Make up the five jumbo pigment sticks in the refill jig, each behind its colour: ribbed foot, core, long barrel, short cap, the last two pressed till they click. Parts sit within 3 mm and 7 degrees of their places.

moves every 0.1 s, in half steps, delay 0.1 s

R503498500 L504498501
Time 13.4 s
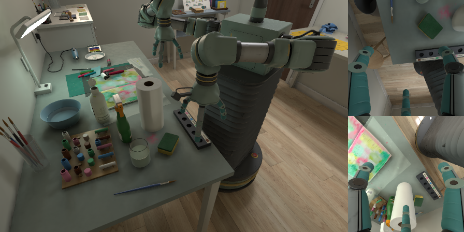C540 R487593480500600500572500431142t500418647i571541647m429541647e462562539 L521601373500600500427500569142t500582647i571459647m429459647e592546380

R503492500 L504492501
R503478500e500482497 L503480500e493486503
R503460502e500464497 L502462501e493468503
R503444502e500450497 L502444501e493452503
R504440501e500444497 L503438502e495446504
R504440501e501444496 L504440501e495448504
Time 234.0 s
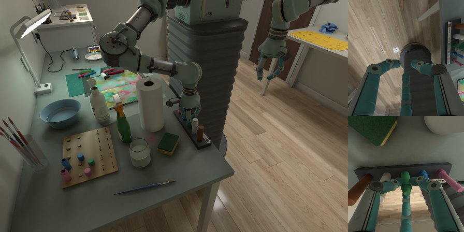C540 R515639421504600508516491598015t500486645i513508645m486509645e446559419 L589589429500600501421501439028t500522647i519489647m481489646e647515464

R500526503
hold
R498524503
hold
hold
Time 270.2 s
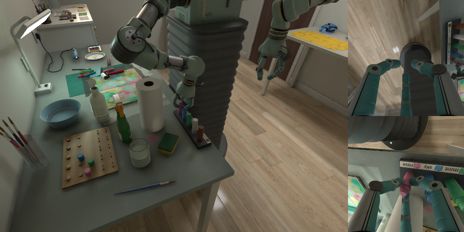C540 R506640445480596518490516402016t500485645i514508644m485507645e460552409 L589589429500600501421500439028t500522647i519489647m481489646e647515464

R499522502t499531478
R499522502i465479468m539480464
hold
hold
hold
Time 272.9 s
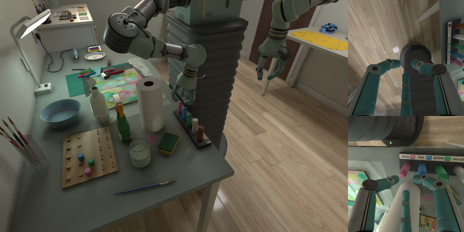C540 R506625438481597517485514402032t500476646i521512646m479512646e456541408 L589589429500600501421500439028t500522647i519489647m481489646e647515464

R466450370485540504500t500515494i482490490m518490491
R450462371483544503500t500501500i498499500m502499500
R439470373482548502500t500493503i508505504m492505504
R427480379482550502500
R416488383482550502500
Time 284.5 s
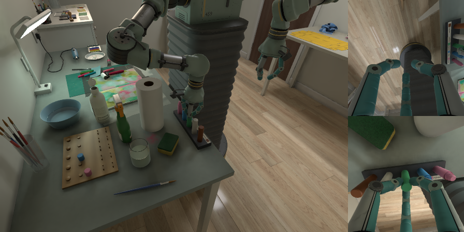C540 R516634421492600503523499597016t500485645i514508645m487508645e454554413 L589589429500600501421500439028t500522647i519489647m481489646e647515464

Rm538478464
Rt500531478
R495522507m537478465
hold
hold
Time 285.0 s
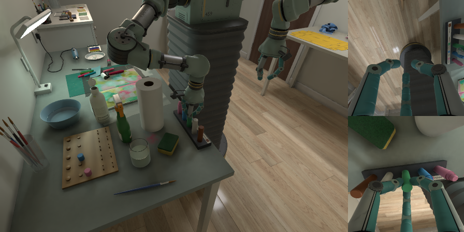C540 R516634421492600503523499597015t500486644i515508644m488509644e454554413 L589589429500600501421500439028t500522647i519489647m481489646e647515464

R495514507
R495504507
R495498507
R497492505t500524485i468483477m528480477
R497492505t500509496i488494494m511492494
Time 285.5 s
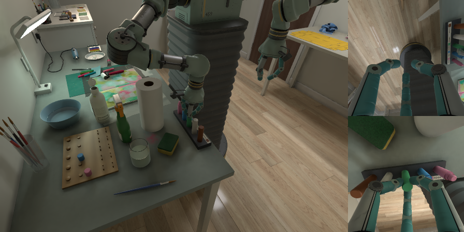C540 R516634421492600504523498597015t500486644i517507645m489511644e454554413 L589589429500600501421501439028t500522647i519489647m481489646e647515464

Rt500499500i499500500m499500500
Rt500498500i500501499m498500500
Rt500497499i501502499m497501499
Rt500497499i502502499m497501499
Rt500492501i505504500m492502501
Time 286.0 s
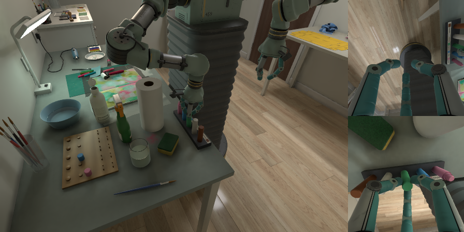C540 R516633421492600504523498597022t500482644i519509645m487512644e454554413 L589589429500600501421500439028t500522647i519489647m481489646e647515464

Rt500492502i504504501m491502502
Rm493501502
Rt500497501
Rm498500501
hold
Rt500499500
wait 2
R500476497
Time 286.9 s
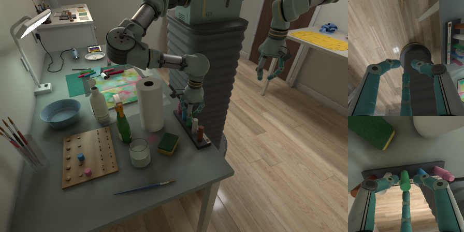C540 R516633421492600504523498597038t500473646i523513646m477514647e454554413 L589589429500600501421501439028t500522647i519489647m481489646e647515464

R494456488
R478440462498498499500
R459438436498494499500t500503500i498499500m502498500
R438440411497490498500t500506498i492496497m508495496
R425446399497486498500t500502501i498499501m502499500
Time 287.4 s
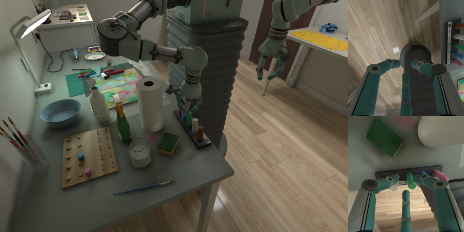C540 R509621410493600503519499598032t500476646i521512646m479512646e446544414 L589589429500600501421500439028t500522647i519489647m481489646e647515464

R411456394497484498500t500506498i492496497m509495496
R401466397497484498500t500514494i484491491m517490491
R391480405497482498500t500499500i502501501m497501501
R384490412494480498500t500494503
R377502422494480498500m488507506
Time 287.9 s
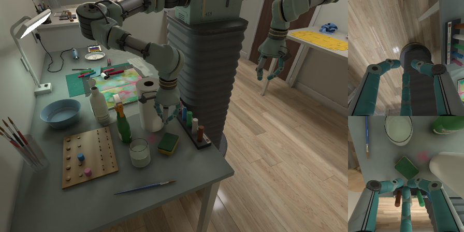C540 R488615388495600500508500600015t500482644i513507643m488507643e434536421 L589589429500600501421501439028t500522647i519489647m481489646e647515464

R372512431494480498500i505503502
R367522442494480498500
R365528452493480500500
R364534464493480500500
R361538474496480499500
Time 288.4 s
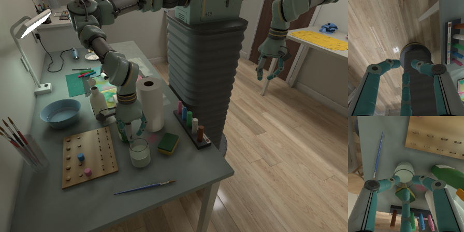C540 R458620372497600495492505600032t500476647i520512646m479512647e424535430 L589589429500600501421501439028t500522647i519489647m481489646e647515464

R360542486496480499500
R360544496493482500500
R362546507493484500500
R366546515494484501500
R379544521496486499500
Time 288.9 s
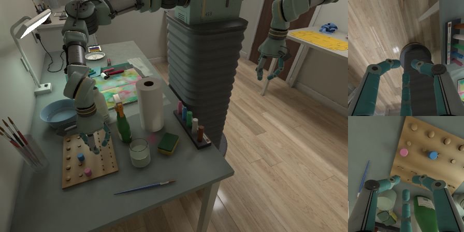C540 R425631370499600491478509597032t500476647i520512646m479512647e419537436 L589589429500600501421501439028t500522647i519489647m481489646e647515464

R397544524497490500500e508522496
R425542522497494500500
R451538517
R476526513
hold
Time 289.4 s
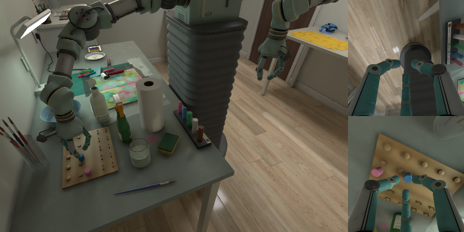C540 R405642374500599489472510595032t500476647i521512646m479512647e419542437 L589589429500600501421501439028t500522647i519489647m481489646e647515464

hold
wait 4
R503494502
hold
hold
R502496504
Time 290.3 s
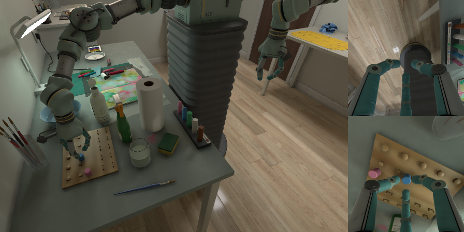C540 R404642374500599489472510595032t500476647i521512646m479512647e420543437 L589589429500600501421501439028t500522647i519489647m481489646e647515464

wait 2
R502512504500498500500
R502526504
R504534505
R502530504
R502518504
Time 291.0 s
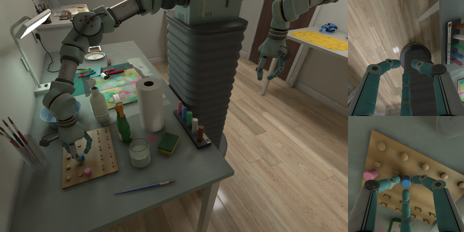C540 R404648374500599489471510595032t500476647i521512646m479512647e422546435 L589589429500600501421501439028t500522647i519489647m481489646e647515464

hold
hold
Rt500505500i497498500m504498500
Rt500506500i496498500
Rt500506500i496498500m505497500
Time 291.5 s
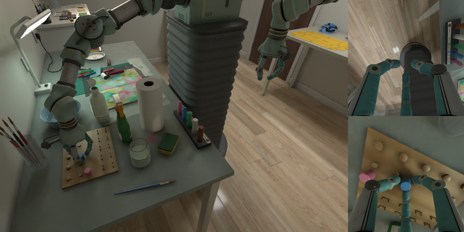C540 R404650374500599489471510595028t500479647i519511647m481511647e423549435 L589589429500600501421501439028t500522647i519489647m481489646e647515464

Rt500506500i496498500m505497500
Rt500506500i496498500m505497500
Rt500501500i499500500m501499500
Rt500504497i494496497m506496496
Rt500509495i489493494m511493493
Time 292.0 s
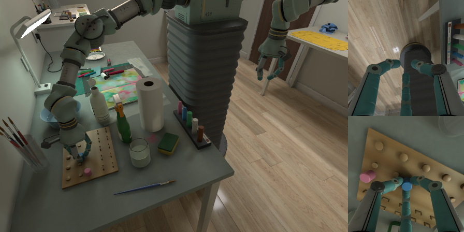C540 R404650374500599489471510595020t500484648i516510647m484509648e423549435 L589589429500600501421501439028t500522647i519489647m481489646e647515464

Rt500512494i486491492m515492492
Rt500511495m513493493
Ri487492493
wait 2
R508476499502498501500
R517454493502494501500
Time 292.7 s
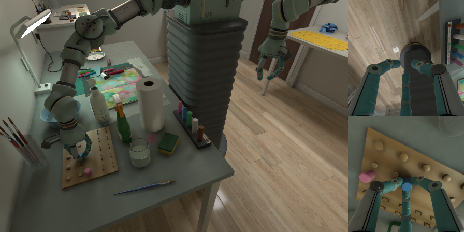C540 R405650374500599489471510595017t500485646i515509646m486509646e423549435 L589589429500600501421501439028t500522647i519489647m481489646e647515464

R538436481500480503500
R561428473502466504500
R587422464502450504500
R607422464504438505500
R620428473504428505500
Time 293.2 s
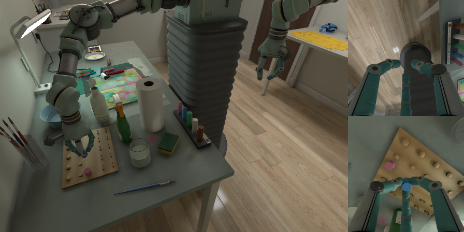C540 R415637369500600491452508588017t500485646i515509646m486509646e421540434 L589589429500600501421501439028t500522647i519489647m481489646e647515464

R628434483504422505500
R632444498505418503500
R635454511505414503500
R637464529505410503500
R633472544505408503500
